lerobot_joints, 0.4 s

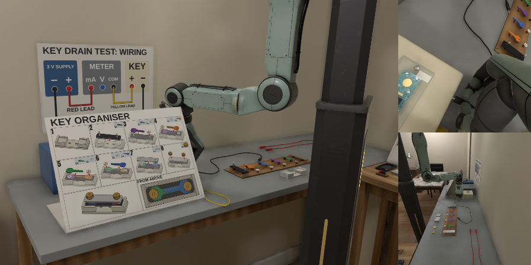R joints 2 -7 97 -11 -97 121, 414 -35 837, 22 34 -91, -50 -76 -41, 0, tips 21 43 129, 25 65 131, 8 54 76, -14 52 68. Torso joints 828. Base. Camera -211 1064 1265, 43 -87 -23, -89 -45 3
{"j1.pos": 1.7, "j2.pos": -6.8, "j3.pos": 96.9, "j4.pos": -11.0, "j5.pos": -96.9, "j6.pos": 120.9, "grip.pos": 0, "thumb_x.pos": 20.6, "thumb_y.pos": 43.2, "thumb_z.pos": 129.1, "index_x.pos": 24.7, "index_y.pos": 65.5, "index_z.pos": 131.1, "middle_x.pos": 8.5, "middle_y.pos": 54.2, "middle_z.pos": 76.2, "ring_x.pos": -14.2, "ring_y.pos": 52.0, "ring_z.pos": 67.9, "t1.pos": 827.6, "forward.pos": 0.0, "left.pos": 0.0, "turn_left.pos": 0.0}

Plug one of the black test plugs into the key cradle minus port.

{"j1.pos": 1.4, "j2.pos": -7.0, "j3.pos": 97.3, "j4.pos": -11.0, "j5.pos": -97.1, "j6.pos": 121.2, "grip.pos": 0, "thumb_x.pos": 26.4, "thumb_y.pos": 65.7, "thumb_z.pos": 116.3, "index_x.pos": 30.5, "index_y.pos": 43.3, "index_z.pos": 114.3, "middle_x.pos": 8.4, "middle_y.pos": 54.2, "middle_z.pos": 76.2, "ring_x.pos": -14.2, "ring_y.pos": 52.1, "ring_z.pos": 67.8, "t1.pos": 827.5, "forward.pos": 0.2, "left.pos": 0.0, "turn_left.pos": 0.0}
